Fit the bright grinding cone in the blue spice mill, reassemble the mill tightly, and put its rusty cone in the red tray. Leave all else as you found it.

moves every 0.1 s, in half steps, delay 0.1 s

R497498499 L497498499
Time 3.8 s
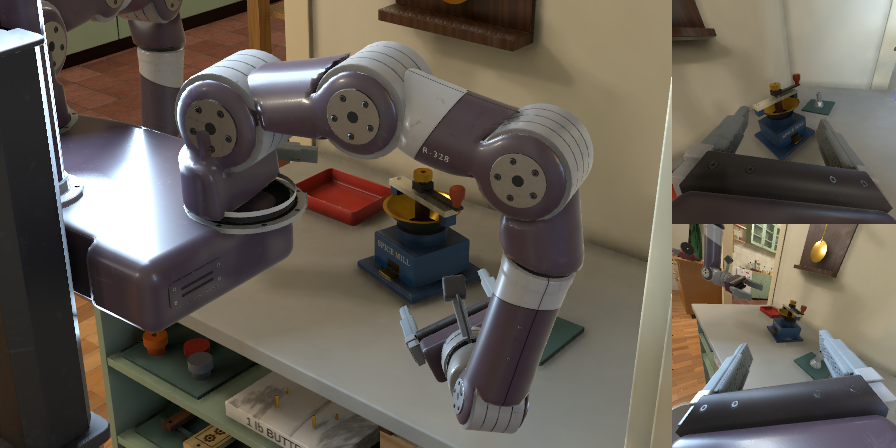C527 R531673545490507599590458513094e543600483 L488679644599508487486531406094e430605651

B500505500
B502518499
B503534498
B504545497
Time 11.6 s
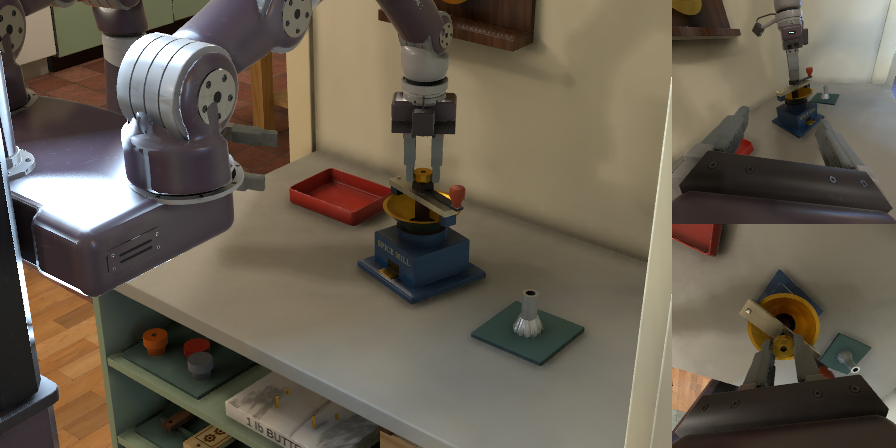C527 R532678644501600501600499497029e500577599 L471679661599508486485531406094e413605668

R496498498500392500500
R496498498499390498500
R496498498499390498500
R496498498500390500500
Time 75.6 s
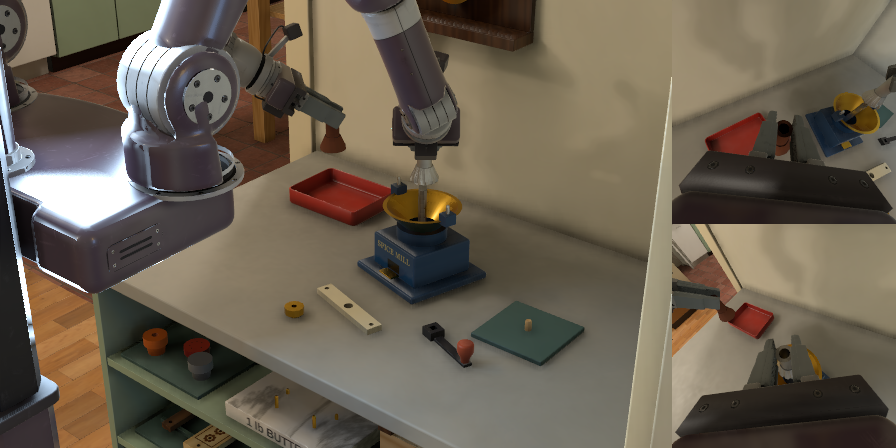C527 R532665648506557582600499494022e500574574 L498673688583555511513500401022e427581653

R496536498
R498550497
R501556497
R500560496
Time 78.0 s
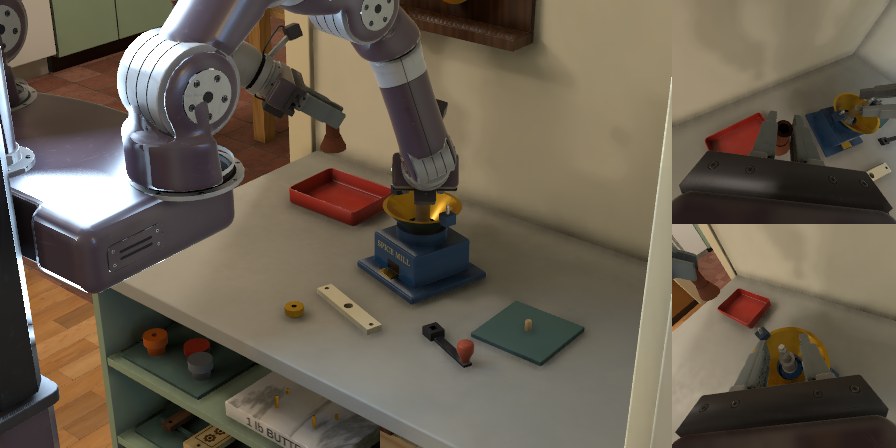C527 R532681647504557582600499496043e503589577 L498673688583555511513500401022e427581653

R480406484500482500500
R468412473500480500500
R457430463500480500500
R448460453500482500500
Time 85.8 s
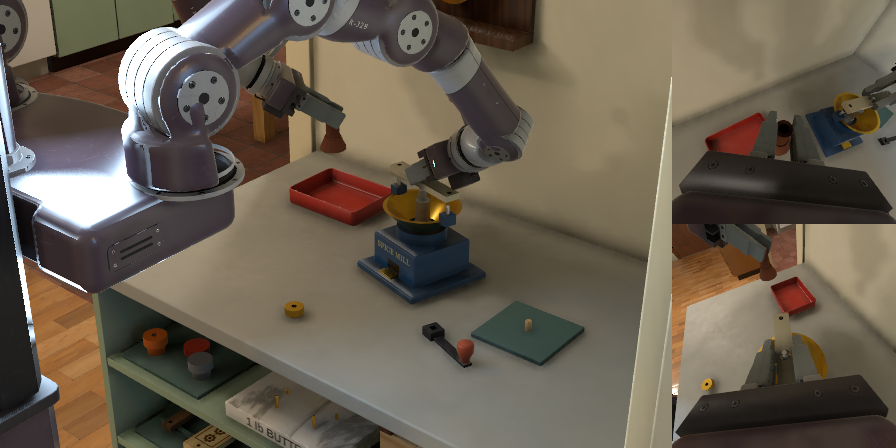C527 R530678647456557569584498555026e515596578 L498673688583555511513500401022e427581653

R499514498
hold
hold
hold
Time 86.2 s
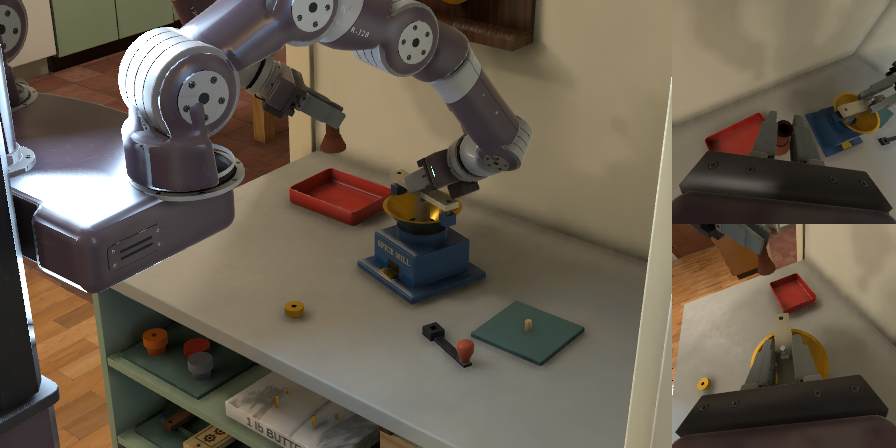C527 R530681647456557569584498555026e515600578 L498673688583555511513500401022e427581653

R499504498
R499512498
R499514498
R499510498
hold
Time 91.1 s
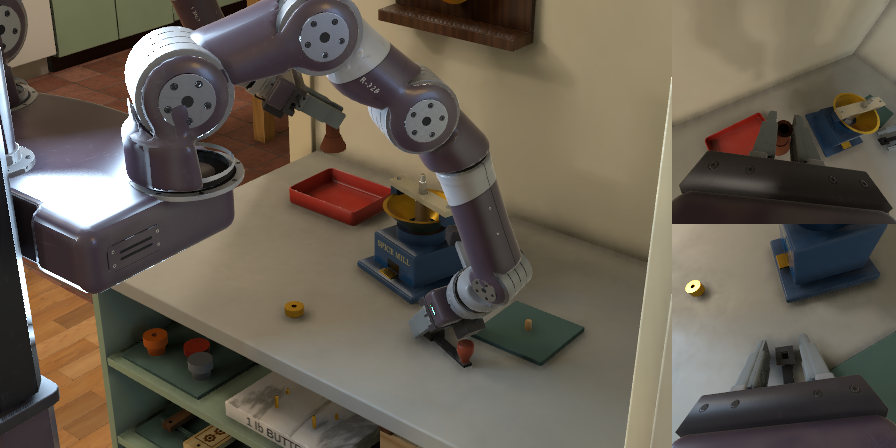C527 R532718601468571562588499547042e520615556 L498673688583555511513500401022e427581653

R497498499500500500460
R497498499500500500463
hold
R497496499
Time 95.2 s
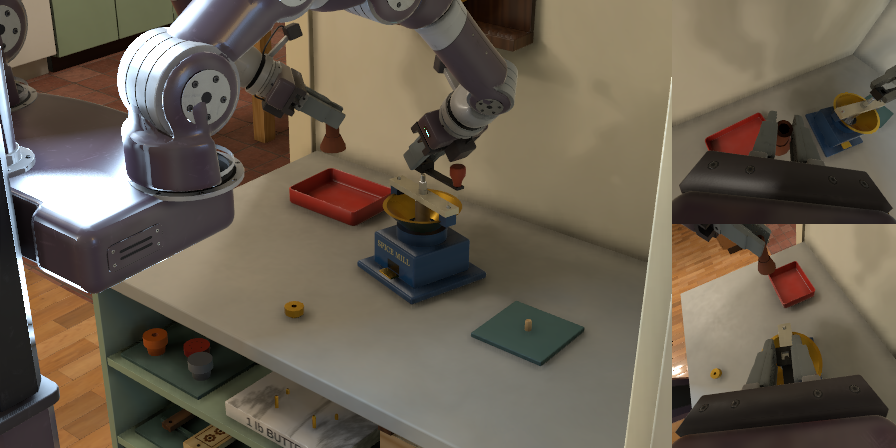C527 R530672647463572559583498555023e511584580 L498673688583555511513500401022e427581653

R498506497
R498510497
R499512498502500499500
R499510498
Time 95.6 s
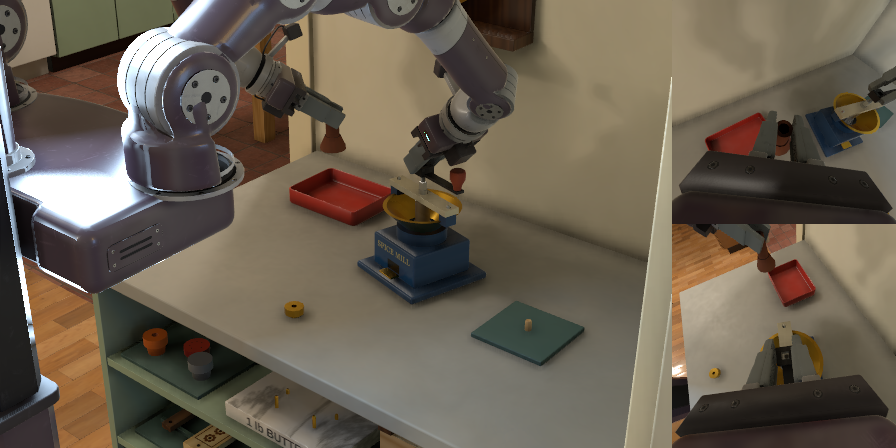C527 R530674647462572559583498555023e511586580 L498673688583555511513500401022e427581653

hold
hold
hold
R497512499
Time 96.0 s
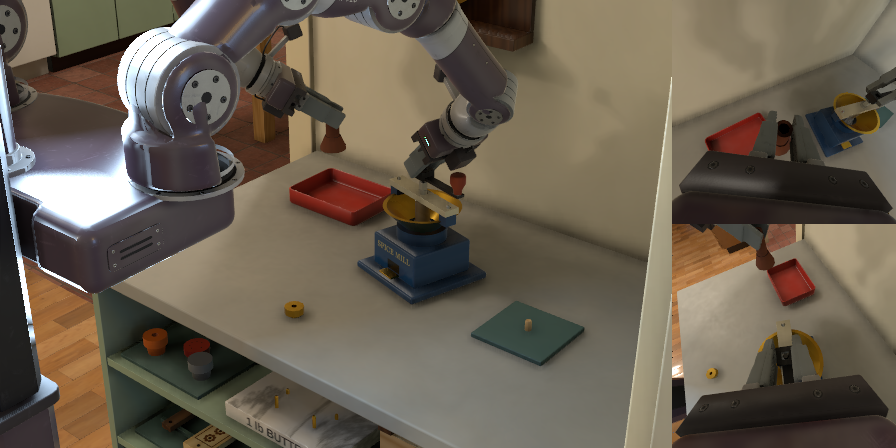C527 R530675647463571559583497555023e511587580 L498673688583555511513500401022e427581653

R499526498
R499526498
R499518498
R498508497
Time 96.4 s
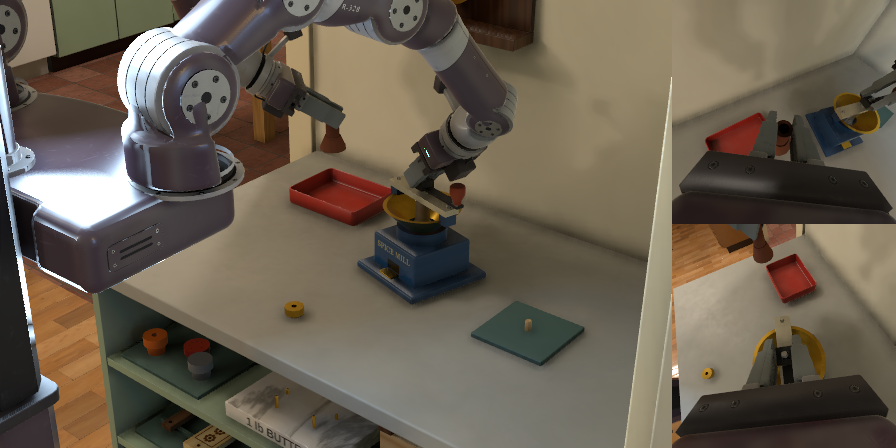C527 R530680647462571559583498555023e512591581 L498673688583555511513500401022e427581653

R498502497
hold
hold
hold
R498500497498500501518
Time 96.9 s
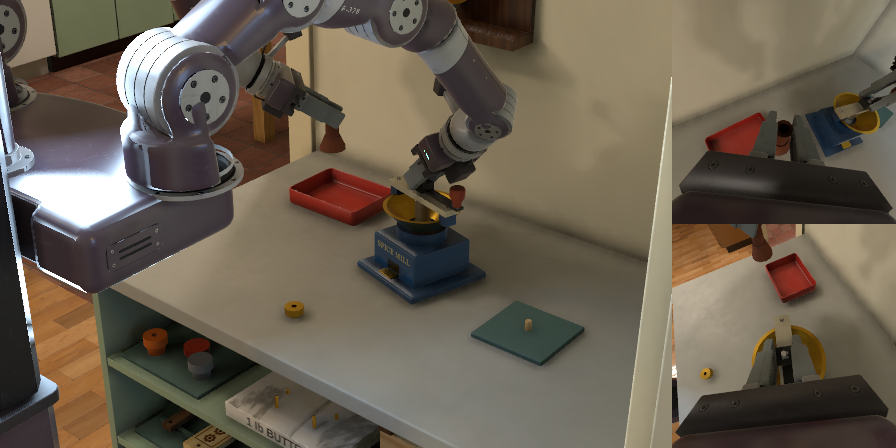C527 R530680647463571560583497555023e512592581 L498673688583555511513500401022e427581653

hold
hold
R497496499
R497494499
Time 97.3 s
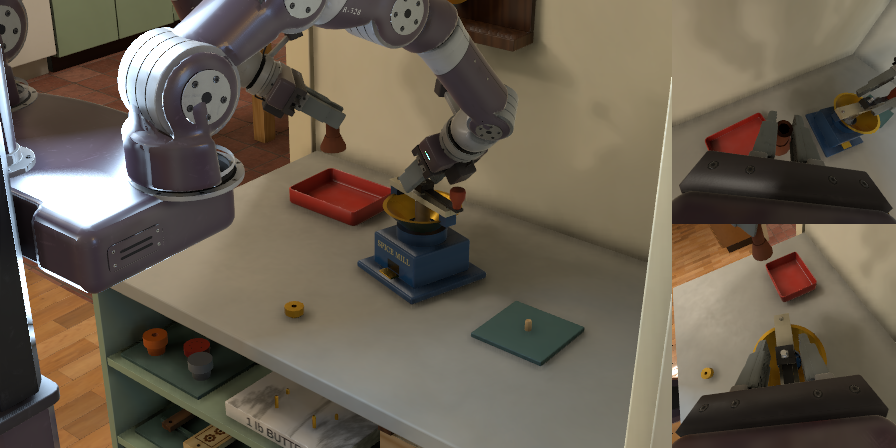C527 R530680647462571559583498555041e512592581 L498673688583555511513500401022e427581653

R497478499
R496464498500500500507
R485462503501502502500
R467470507500506507513
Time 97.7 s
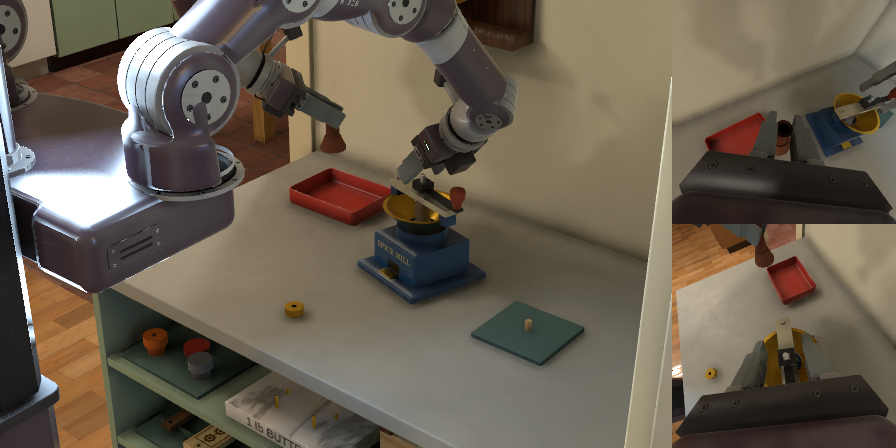C527 R530676647462571559583498555048e512589581 L498673688583555511513500401022e427581653

R442480514499512513500
R421486518497520521510
R413494513494524523500
R414502508491526523509
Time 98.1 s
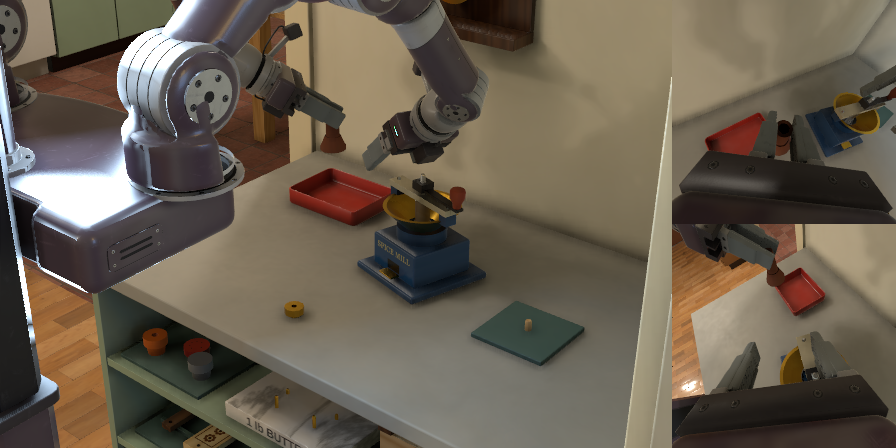C527 R517672651461568562589509545072e506582582 L498673688583555511513500401022e427581653

R419510500488528522500
R425514491487528520508
R431518482483528518500
R437520476482528516505
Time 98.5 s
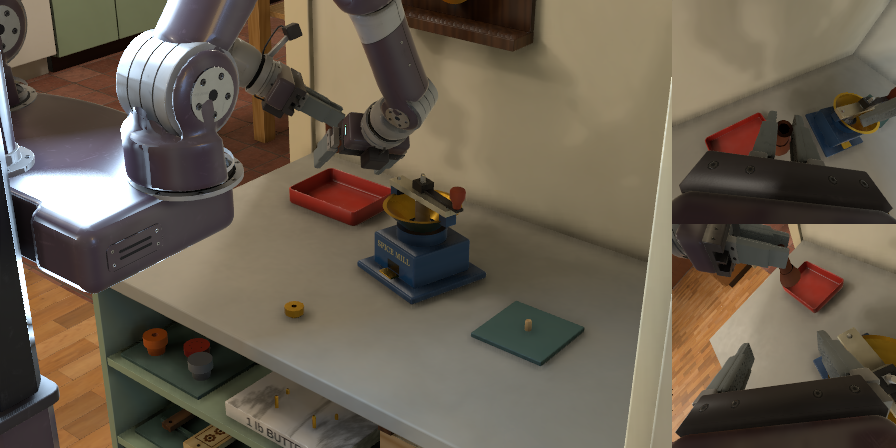C527 R501675650465568564593526525089e498578584 L498673688583555511513500401022e427581653

R441524471480528513500
R447526465477528512500
R451528460476528511500
R455528456475526509500
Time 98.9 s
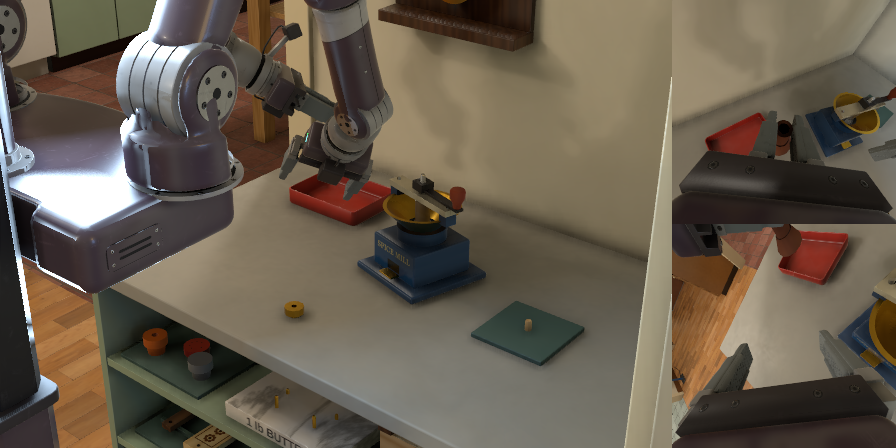C527 R489680644471574560593537499094e490575585 L498673688583555511513500401022e427581653

R460528452474524505500
R463528450473524503500
R466530448471526502500
R471528447471526500500
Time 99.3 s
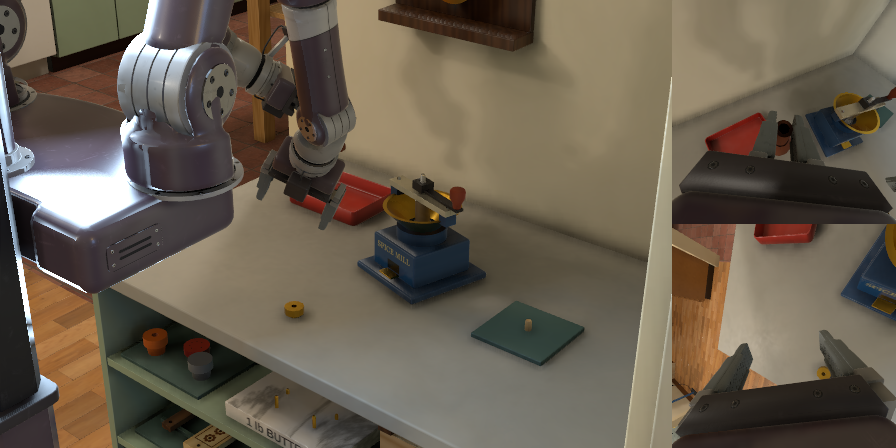C527 R481687635478584550589538475094e483573585 L498673688583555511513500401022e427581653

R477526453473524499500
R483526459473524496500
R486530464471522492500
R490532466469516489500
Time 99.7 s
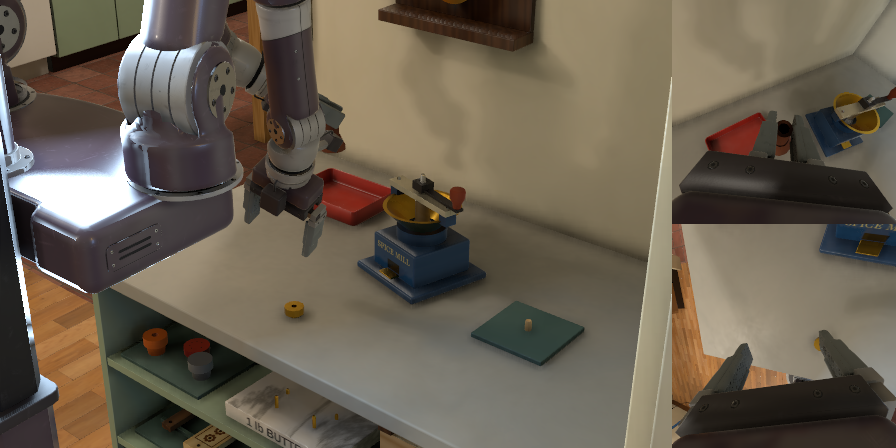C527 R476693625487593535583529452094e477573586 L498673688583555511513500401022e427581653

R492536465469506489500
R498540463469498489500
R514546462472498490500
R529550467475500490500
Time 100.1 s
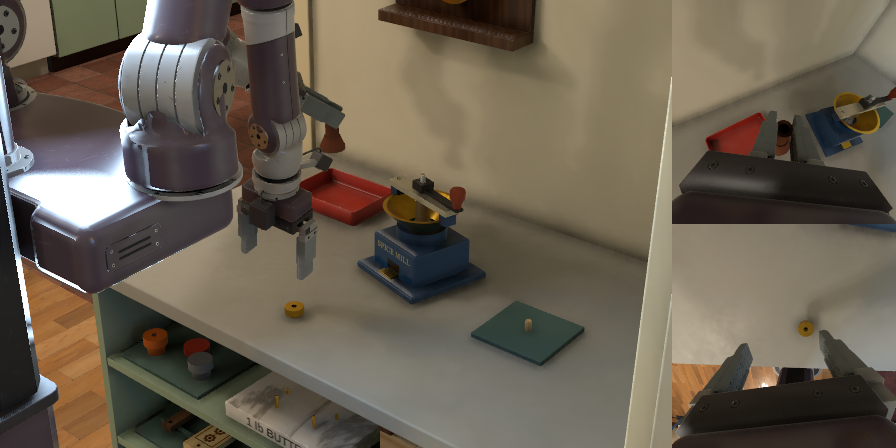C527 R476701619496599514582511444094e473576595 L498673688583555511513500401022e427581653

R530548476480502491500
R522540486487502494500
R513522494
hold
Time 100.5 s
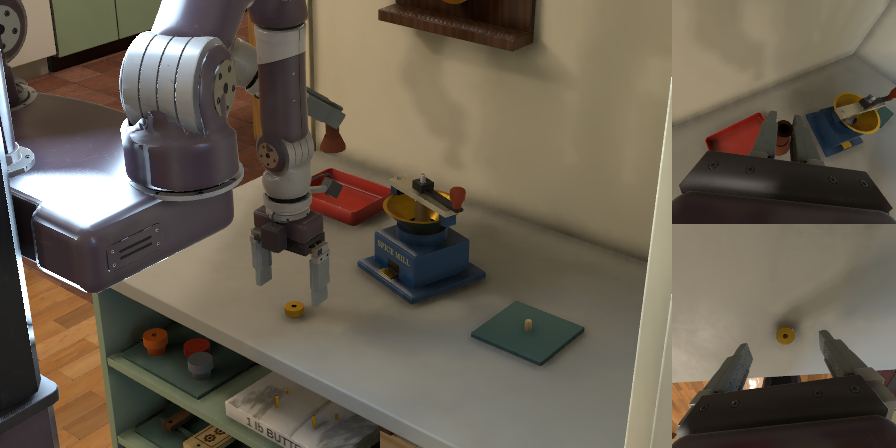C527 R481711614501600501582500442094e477584604 L498673688583555511513500401022e427581653

hold
hold
hold
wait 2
R498512497500500500460
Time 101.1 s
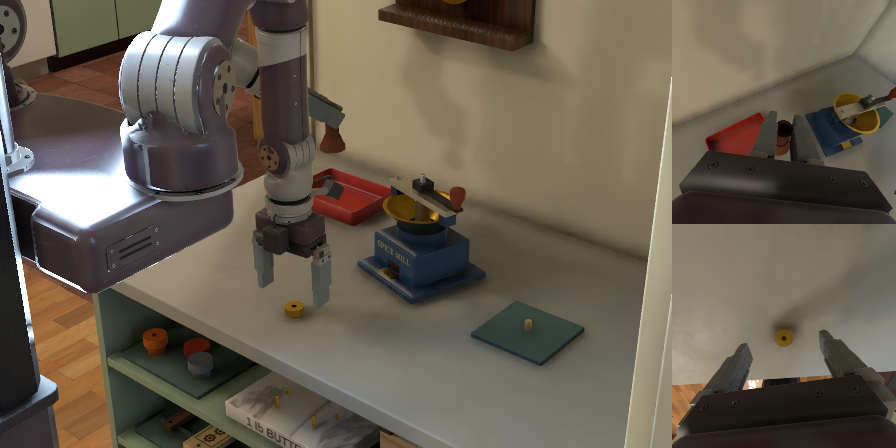C527 R481711615501600501582500442094e477585604 L498673688583555511513500401022e427581653

R496526498500500500460
R498532497500500500460
R499530498500500500489
R501524497
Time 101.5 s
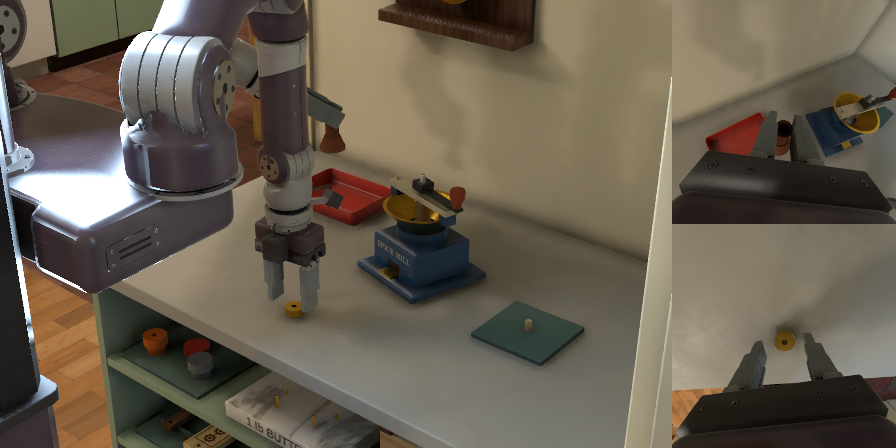C527 R481716615501600501582500442045e477590604 L498673688583555511513500401022e427581653

R499516498
hold
hold
hold
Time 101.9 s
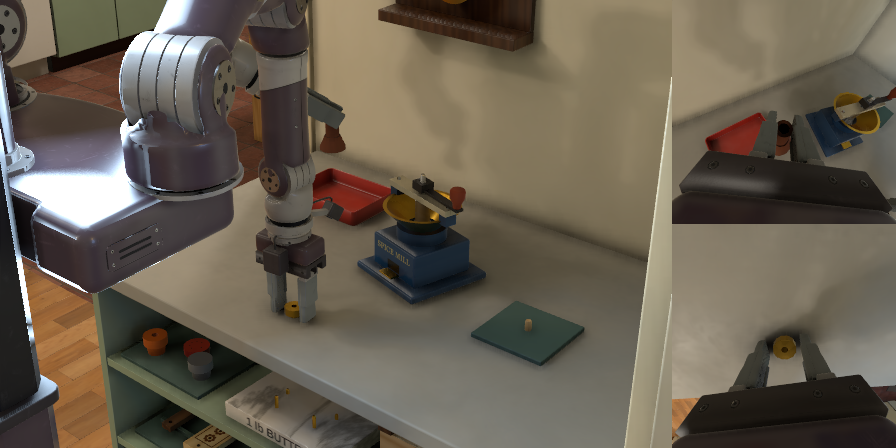C527 R481720614501600500582499442044e477594605 L498673688583555511513500401022e427581653

R501500497502502499460
R501500497502502499460
R499498498500500500461
hold
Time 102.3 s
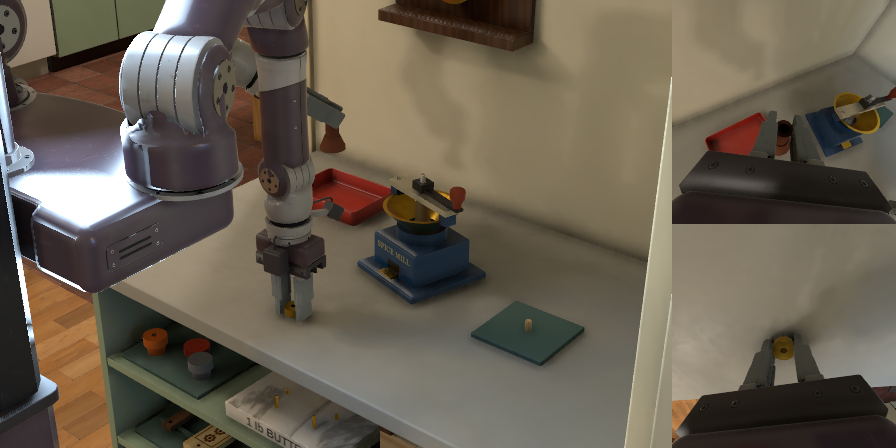C527 R481720615501600501581500442028e477594604 L498673688583555511513500401022e427581653

R498496497
R500486496
R501474497
R499466498
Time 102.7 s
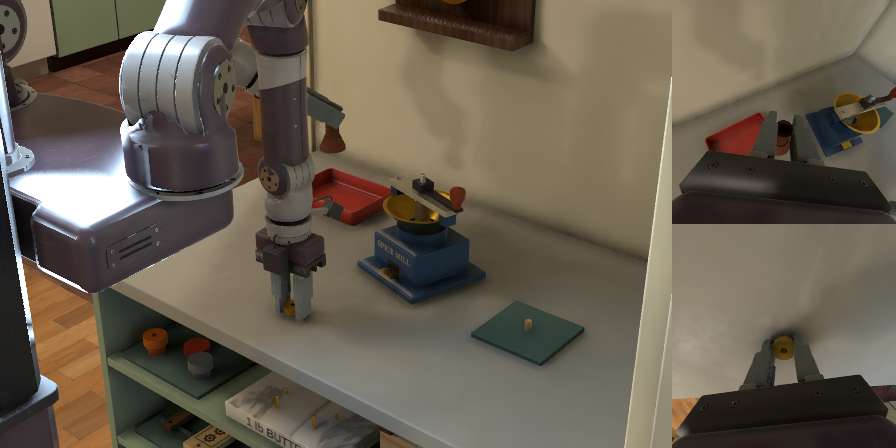C527 R481719615501600501581499442028e477593604 L498673688583555511513500401022e427581653

R498462497
R500466496
R500472496
R500484496
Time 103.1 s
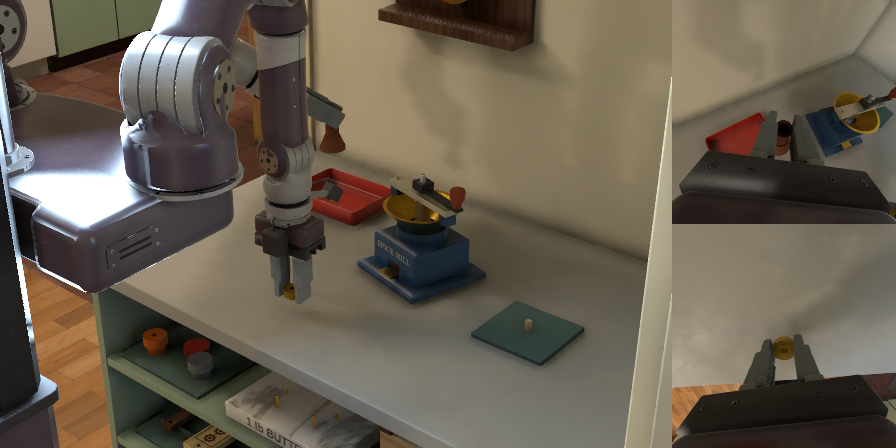C527 R481712615501600501581500442028e477585604 L498673688583555511513500401022e427581653

hold
hold
hold
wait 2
R504480502500502500500
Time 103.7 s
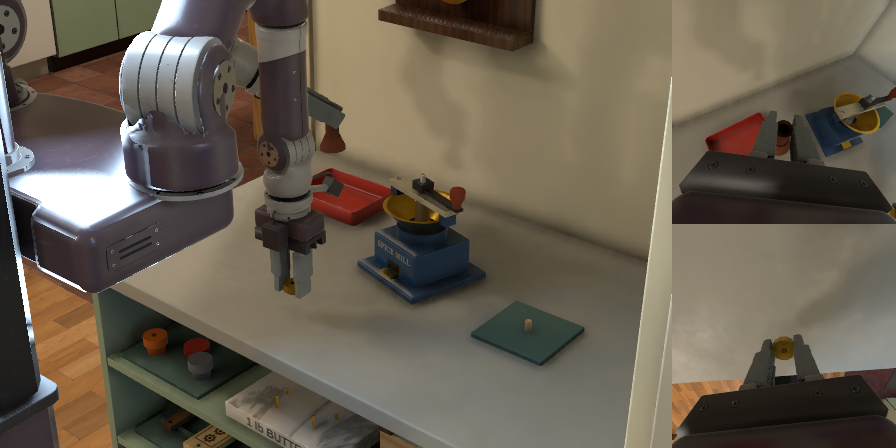C527 R481710615501600501581499442028e477584604 L498673688583555511513500401022e427581653

R510462505500504500500
R514462507500504500500
R516472506500504500500
R517476508500504500500
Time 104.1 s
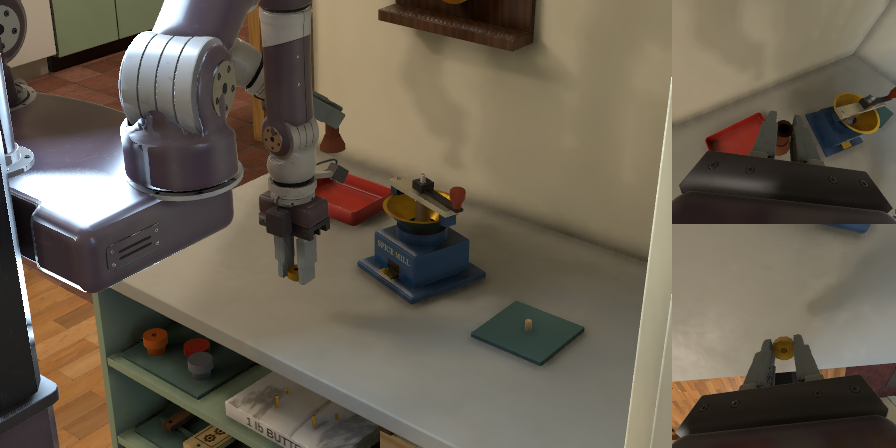C527 R483704616501600501580500440028e479578606 L498673688583555511513500401022e427581653

R519476507500504500500
R518478505499504498500
R520476509
R536460519500506500500e519476485
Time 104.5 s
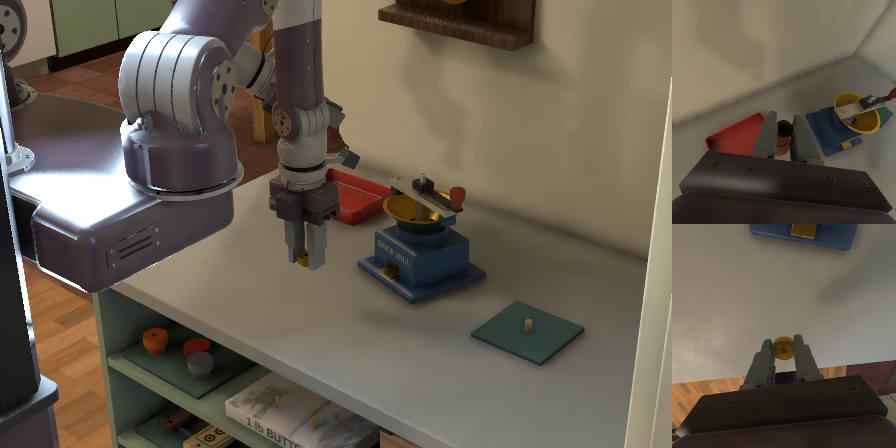C527 R487700618502600501578499438028e482573607 L498673688583555511513500401022e427581653

R556444535499510503500
R569424544499514506500
R574410555502514506500 L502492499502500499500
R573430550502512503500
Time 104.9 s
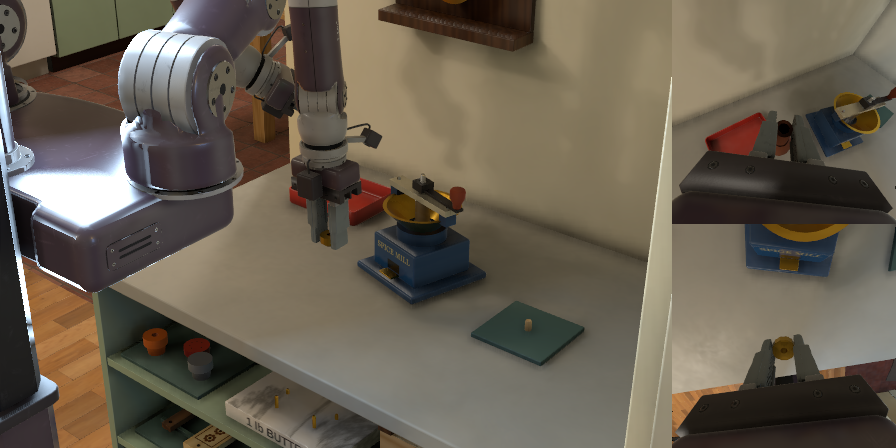C527 R498691623503600500574498433028e486567603 L498673688583555511513500401022e427581653

R576442544502512499500
R577444545500512500500
R578448547500512500500
R577456545502512499500
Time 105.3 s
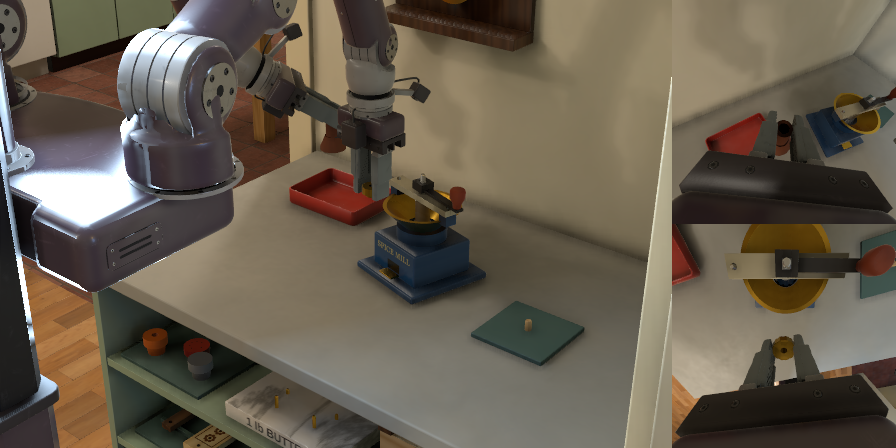C527 R513677634501600501568500427028e492563598 L498673688583555511513500401022e427581653

R574466540502512499500
R559482533501508497500
R541500523501506497500
R520512513
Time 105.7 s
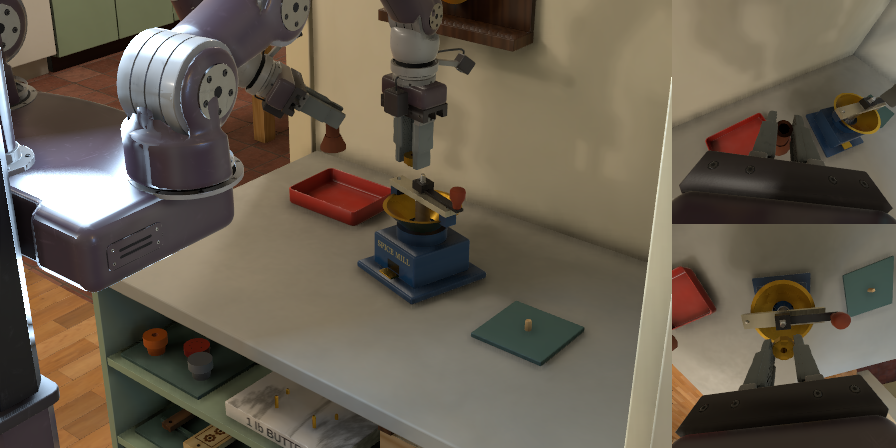C527 R529671642501600500562500422028e497569598 L498673688583555511513500401022e427581653

R508516505502502499500
R500512500
hold
hold
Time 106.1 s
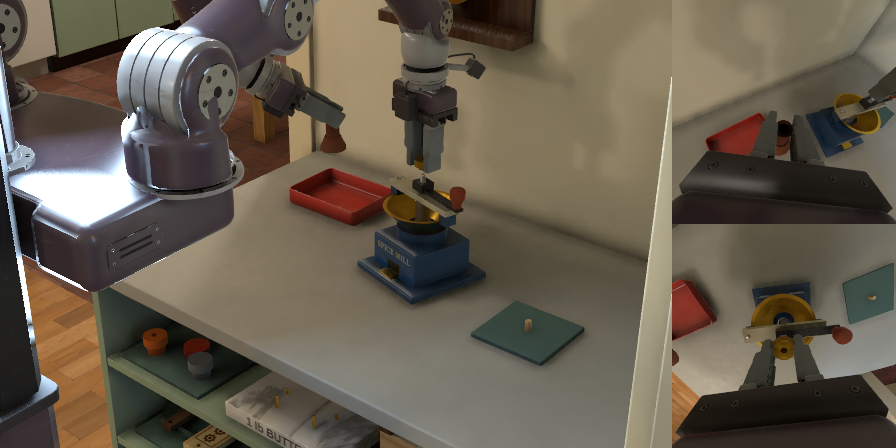C527 R532674645501600501561500421028e499573599 L498673688583555511513500401022e427581653

hold
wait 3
R498506497
R498516497
R498520497
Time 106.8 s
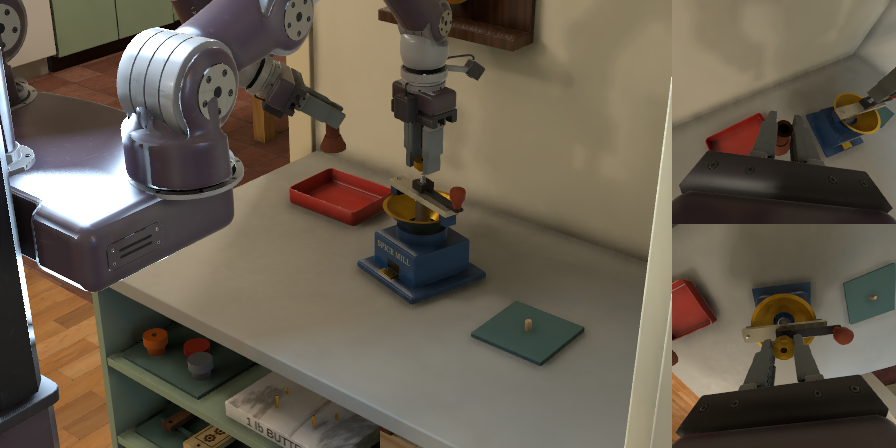C527 R532674644501600501561500421028e499574599 L498673688583555511513500401022e427581653

R499516498500500500500
R499508498
hold
hold
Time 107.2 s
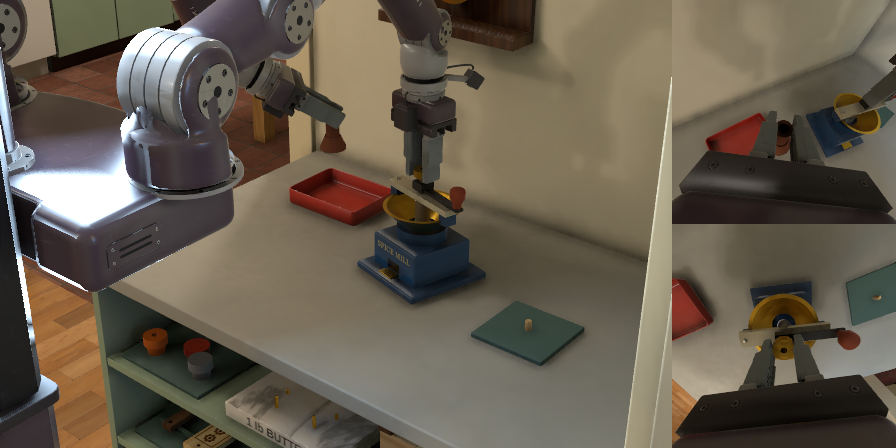C527 R532678644501600501561500421028e499576600 L498673688583555511513500401022e427581653

hold
R498502497500532500500
R498502497500564500500
R501502497501588502500
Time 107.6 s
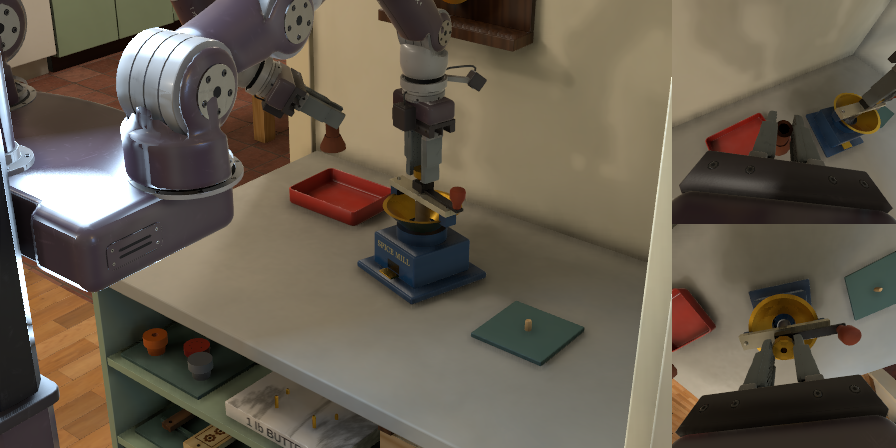C527 R532678644501600501548500412028e499576600 L498673688583555511513500401022e427581653

R501502497501602502500
R500502496500610500500
R500502496500612500500
R500502496502612499500
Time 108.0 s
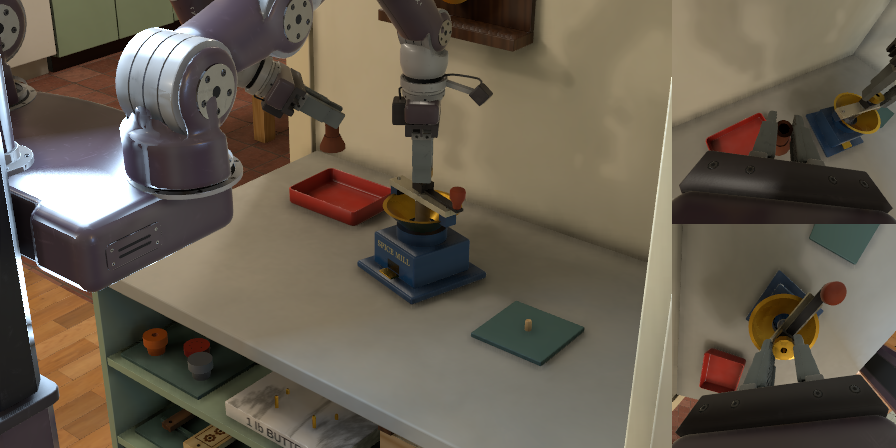C527 R531678645501600500477501403028e500577600 L498673688583555511513500401022e427581653

R501502494502610499500 L498496497
R501502494501610502500
R500502493501612502500
R500502493500612500500
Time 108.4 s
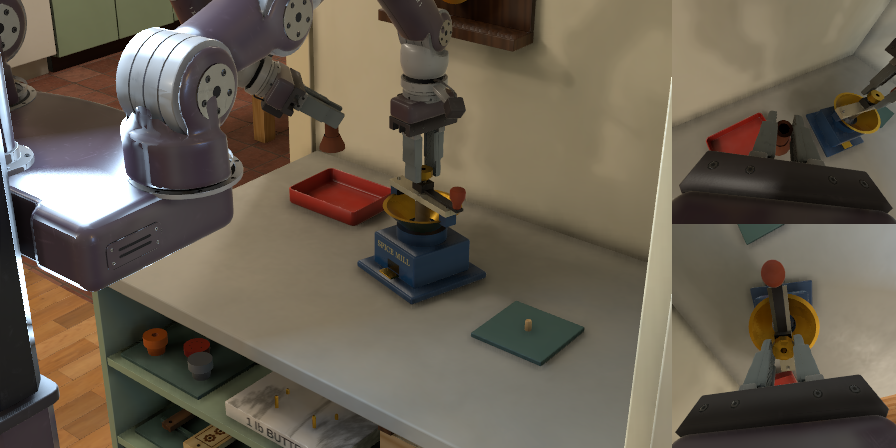C527 R532678645501600501414501448028e500577600 L498673688583555511513500401022e427581653

R500502493500610500500
R499502491500610500500
R499502491500612500500
R497502492500612500500
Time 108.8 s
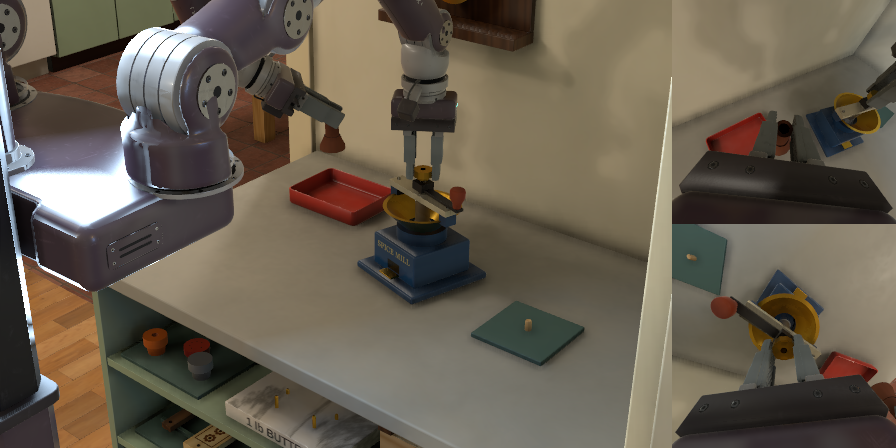C527 R532678645501600501403501526028e500577600 L498673688583555511513500401022e427581653

R497502492500612500500
R497502492500610500500
R496502491500610500500
R495502492501612502500
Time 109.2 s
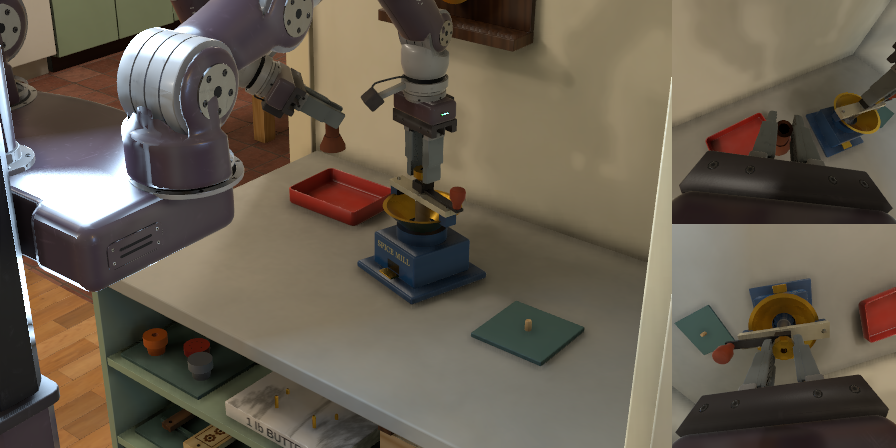C527 R532678645501600501451500587028e500576600 L498673688583555511513500401022e427581653

R495502492501612502500
R496502493501610502500
R496502493501610502500
R494502494501610502500
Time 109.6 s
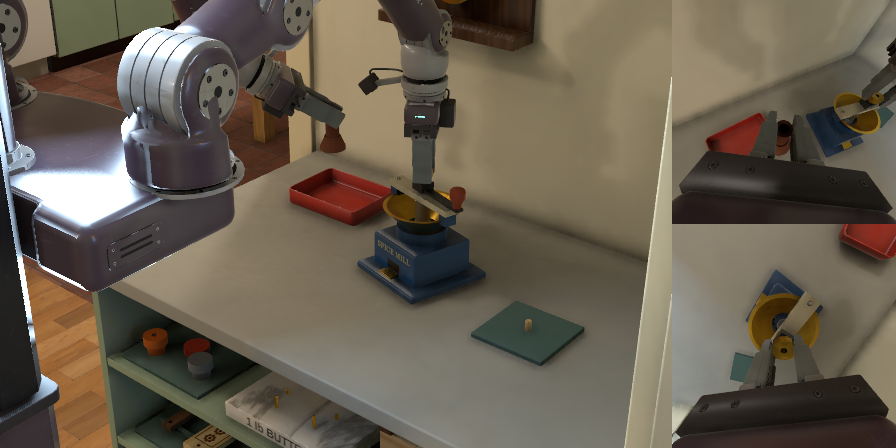C527 R532678645502600501529499596028e500576600 L498673688583555511513500401022e427581653

R494502494501612502500
R494502494501612502500
R495502496501610502500
R495502496501610502500
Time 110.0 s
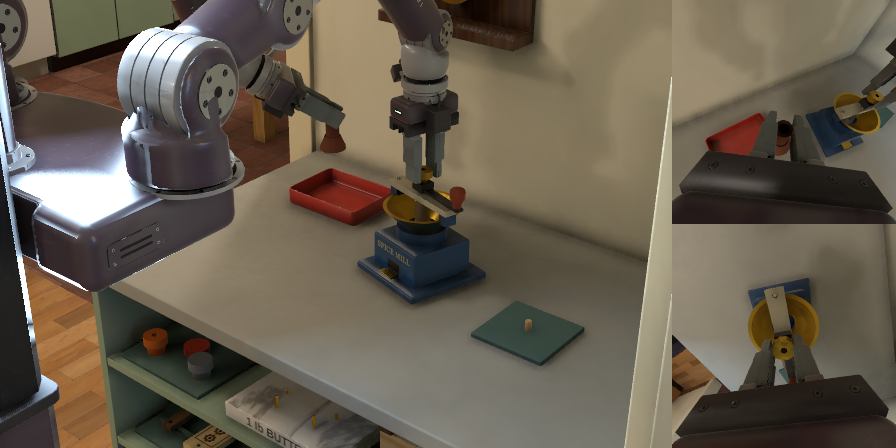C527 R532678644501600500589499546028e500576600 L498673688583555511513500401022e427581653

R495502496502608499500
R496502498500594500500
R496502498500572500512
R496502498500542500500
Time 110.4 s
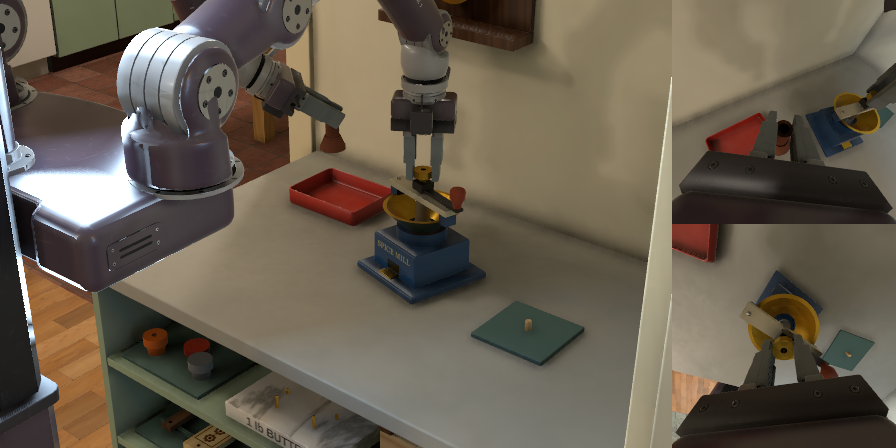C527 R532678644501600500597499477031e500577600 L498673688583555511513500401022e427581653

hold
hold
hold
hold
R498496497500458500500
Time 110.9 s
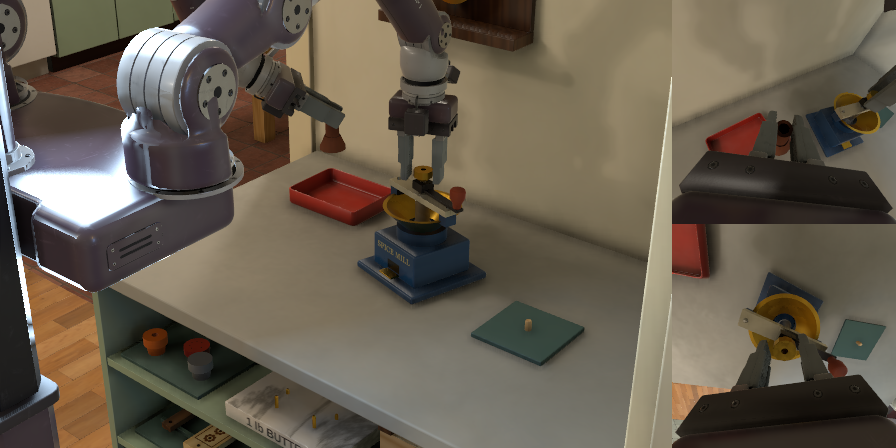C527 R531678644501600500594499465040e500577600 L498673688583555511513500401022e427581653

R498496497500414500500
R499498498500394500500
R501498497500394500500
R500498496500394500500
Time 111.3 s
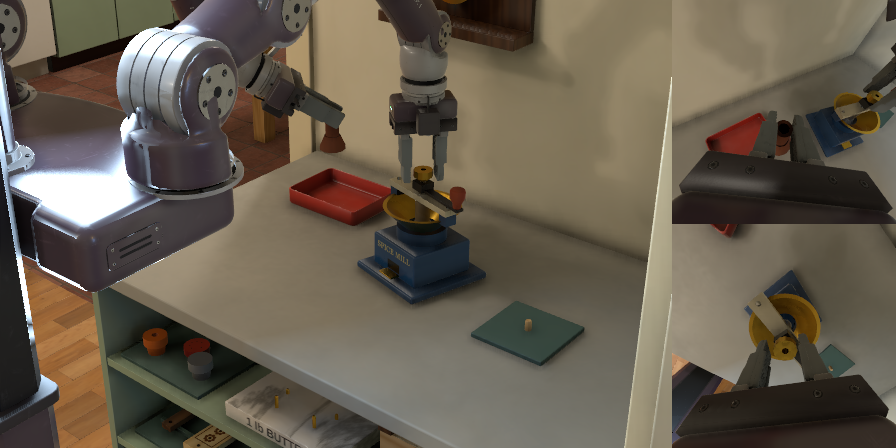C527 R531678644501600500597499523040e499577600 L498673688583555511513500401022e427581653

R498498497500394500500
R498498497500394500500
R499496498500394500500
R499496498500394500500
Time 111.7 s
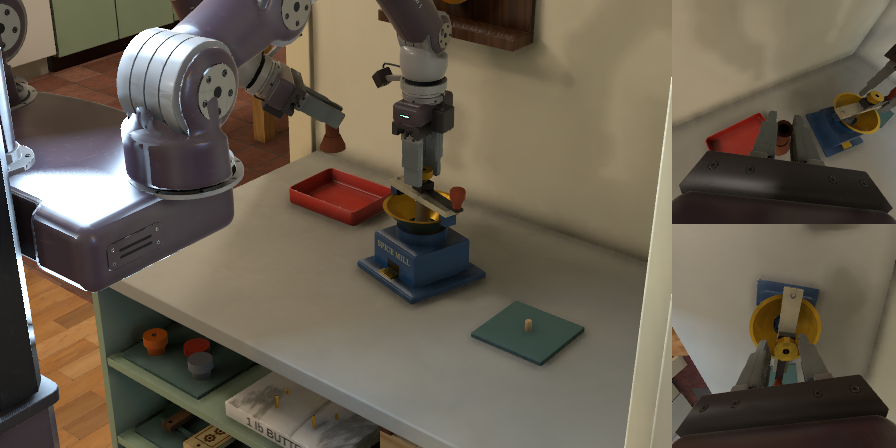C527 R531678644501600501553499585040e500577600 L498673688583555511513500401022e427581653

R499498498500394500500
R500498496500394500500
R500498496499394498500
R499498498499394498500
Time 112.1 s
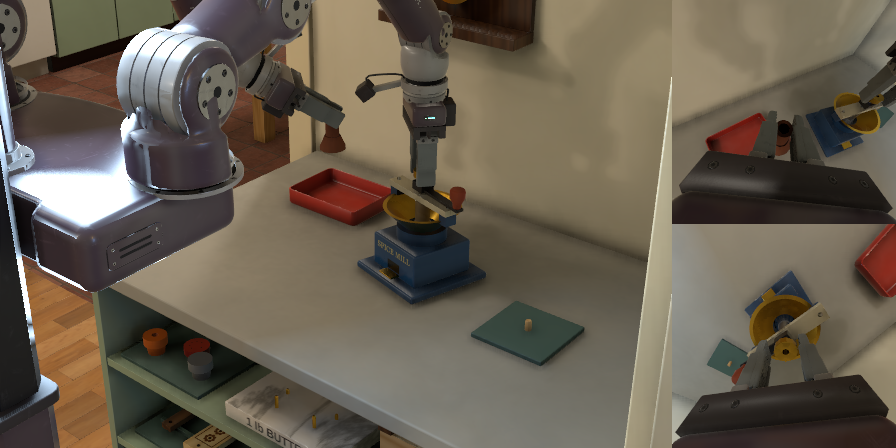C527 R532678644501600501478499598040e500576599 L498673688583555511513500401022e427581653

R499498498498392501500
R499498498498394501500
R499498498500394500500
R499498498500394500500
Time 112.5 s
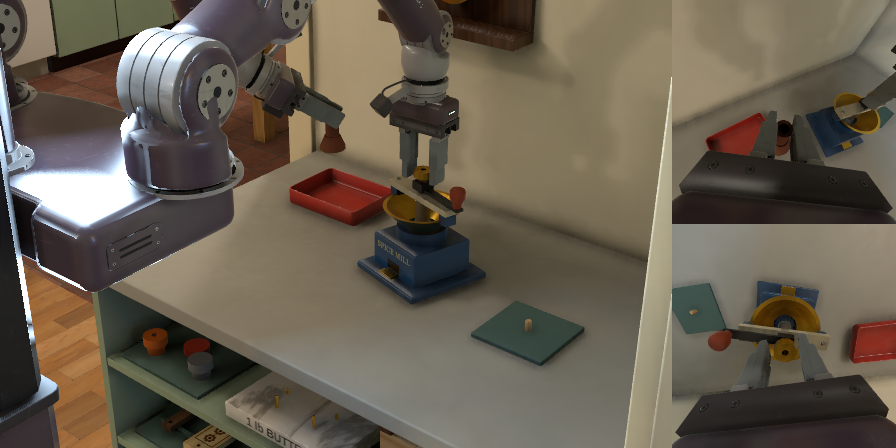C527 R532678644501600500416500554040e500577599 L498673688583555511513500401022e427581653

R499496498499394498500
R499498498499394498500
R499498498500394500500
R499498498500394500500
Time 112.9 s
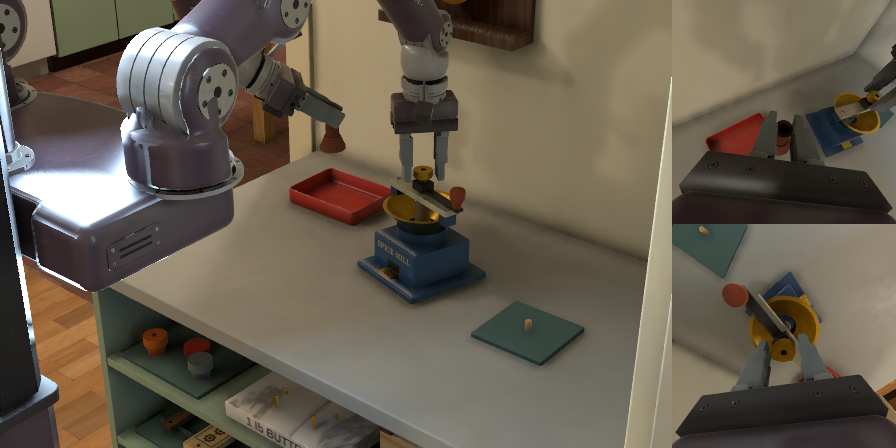C527 R532678644501600500402501480040e500577599 L498673688583555511513500401022e427581653

R499496498500394500500
R497496499500394500500
R497496499500392500500
R497498499500392500500
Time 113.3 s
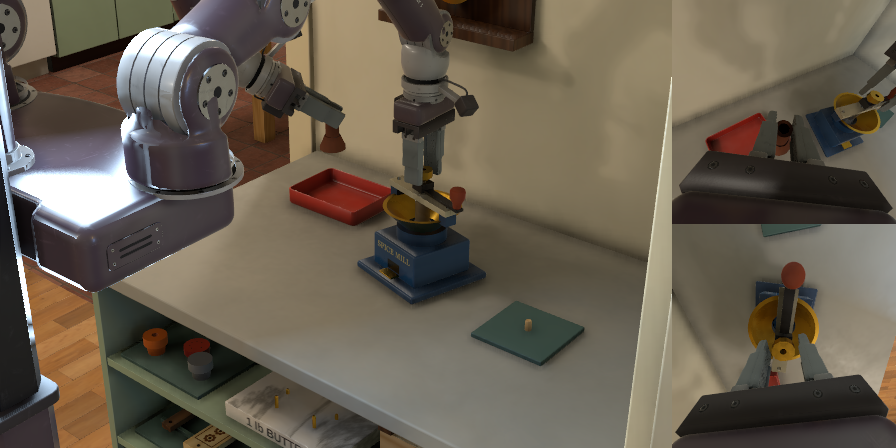C527 R532678644501600500445501417040e500577599 L498673688583555511513500401022e427581653

R499498498500398500500
R498498497500420500500
R498498497502446499500
R498498497502474499500
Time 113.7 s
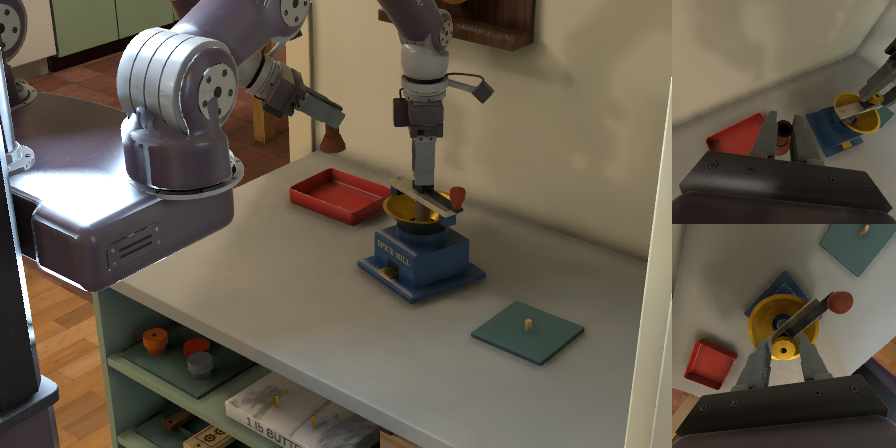C527 R532678644501600500507500400040e499577599 L498673688583555511513500401022e427581653

R499498498500492500500
hold
R499498498500500500460
hold
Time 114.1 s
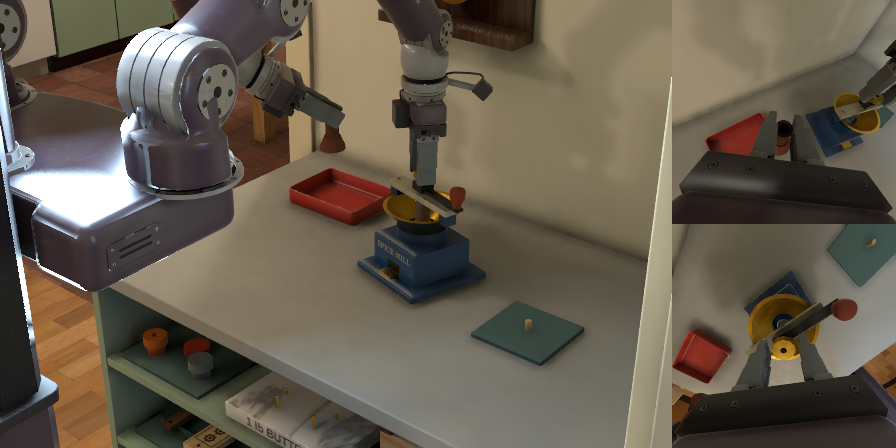C527 R532678645501600500515500401040e499577599 L498673688583555511513500401022e427581653

hold
hold
R498498497500506500500
R498498497500532500500
